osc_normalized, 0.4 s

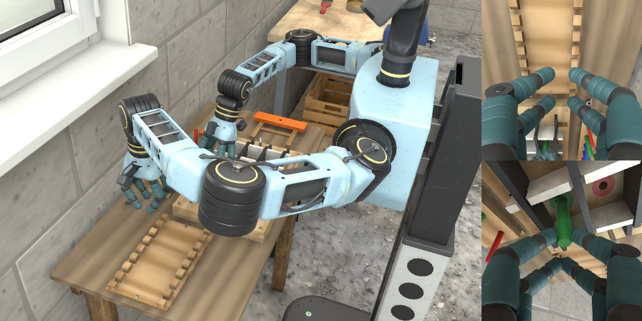R 445 41 75, 12 36 -92, -93 36 2, 10, tips 19 -10 130, 19 15 130, -19 5 130, -19 -5 130. L 483 290 139, 0 -1 -100, 100 0 0, 13, tips 19 15 131, 19 -15 131, -19 -15 131, -19 14 131. Base. Camera 38 969 836, 27 -76 -59, -93 -36 4

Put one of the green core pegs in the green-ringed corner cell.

[0.000, 0.002, -0.025, 0.000, 0.000, 0.000, 1.00, 0.000, 0.000, 0.000, 0.000, 0.000, 0.000, 0.000, 0.000, 0.000, 0.000, 0.000, 0.000, 0.000, 0.000, 0.000, 0.000, 0.000, 0.000, 0.77, 0.000, 0.000, 0.000, 0.000, 0.000, 0.000, 0.000, 0.000, 0.000, 0.000, 0.000, 0.000, 0.000, 0.000, 0.000]
